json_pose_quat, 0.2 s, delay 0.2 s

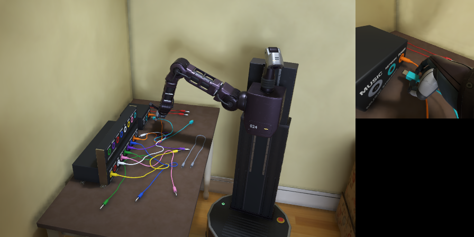R -16 -643 39, 8 -43 -90, -99 -17 0, 5, tips 14 26 91, 15 50 92, 5 38 53, -9 36 47, -18 35 43. Base. Camera 1624 171 1054, -81 -33 -48, -38 92 1
{"arm": {"position": [-0.016, -0.643, 0.039], "rotation": [0.143, 0.746, -0.628, 0.171], "gripper": 0.005, "thumb": [0.014, 0.026, 0.091], "index": [0.015, 0.050, 0.092], "middle": [0.005, 0.038, 0.053], "ring": [-0.009, 0.036, 0.047], "little": [-0.018, 0.035, 0.043]}, "base": [0.000, 0.000, 0.000]}

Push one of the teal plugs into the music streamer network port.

{"arm": {"position": [-0.013, -0.662, 0.031], "rotation": [0.141, 0.746, -0.627, 0.175], "gripper": 0.000, "thumb": [0.017, 0.044, 0.081], "index": [0.019, 0.033, 0.081], "ring": [-0.008, 0.036, 0.047], "little": [-0.018, 0.035, 0.042]}}
